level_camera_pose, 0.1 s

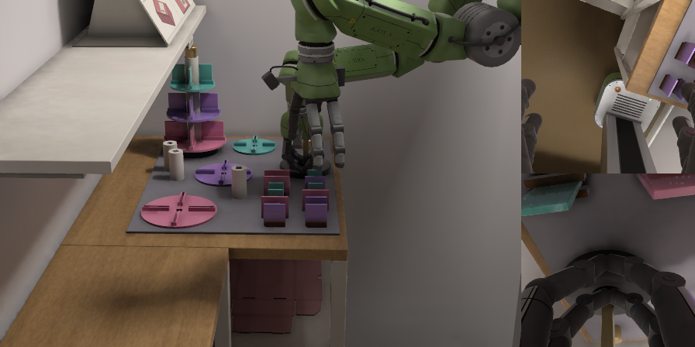R 89 681 1748, 5 94 34, -99 0 14, 0, tips 18 -6 145, 18 3 145, -18 6 146, -18 -3 145. L 88 487 1331, 0 100 0, -25 0 97, 126, tips 18 74 147, 18 -74 147, -18 -74 147, -18 74 147. Base. Camera 721, 0 37 93, 100 1 0
R522670687505594534401500514000t500500500i500500500m500500500r500500500 L522622583500600500475500597126t500500500i500500500m500500500r500500500 B500500500

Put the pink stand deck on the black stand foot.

R522669686504594533401500511000t500527482i500461470m500459470r500539470
